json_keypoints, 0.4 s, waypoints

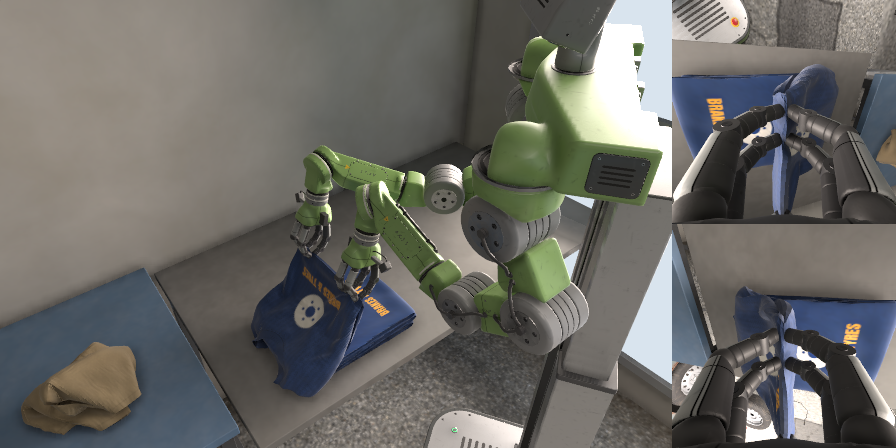R 586 -42 221, 14 22 -97, -51 -82 -26, 2, tips 19 -10 146, 18 7 144, -18 8 144, -18 -10 145. L 412 67 219, 14 22 -96, 51 82 26, 1, tips 18 10 145, 18 -7 144, -18 -8 144, -18 9 145. Base. Camera 63 884 1106, 34 -72 -60, -92 -38 -6
{"right": {"points": [568.8, -68.2, 336.4, 591.3, -33.1, 223.4, 580.3, -50.7, 217.8], "thumb": [18.6, -10.4, 145.6], "index": [18.4, 7.2, 143.9], "middle": [-18.4, 7.6, 144.3], "ring": [-18.4, -10.0, 145.5]}, "left": {"points": [394.7, 40.4, 335.2, 417.0, 75.5, 222.2, 406.3, 58.5, 216.7], "thumb": [18.1, 9.7, 145.3], "index": [18.4, -7.1, 144.5], "middle": [-18.4, -8.1, 144.1], "ring": [-18.4, 9.1, 144.6]}, "base": [0.0, 0.0, 0.000]}

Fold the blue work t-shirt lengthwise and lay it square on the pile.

{"right": {"points": [554.2, -93.1, 307.9, 573.1, -62.4, 193.0, 562.7, -78.9, 188.6], "thumb": [18.6, 7.0, 136.2], "index": [18.4, -14.9, 131.2], "middle": [-18.4, -16.4, 131.2], "ring": [-18.4, 16.3, 130.9]}, "left": {"points": [379.3, 16.4, 307.0, 398.0, 47.2, 192.1, 387.6, 30.7, 187.8], "thumb": [18.2, -7.6, 136.2], "index": [18.4, 16.4, 131.4], "middle": [-18.4, 15.2, 131.2], "ring": [-18.4, -15.3, 131.2]}, "base": [0.1, 0.1, 0.000]}
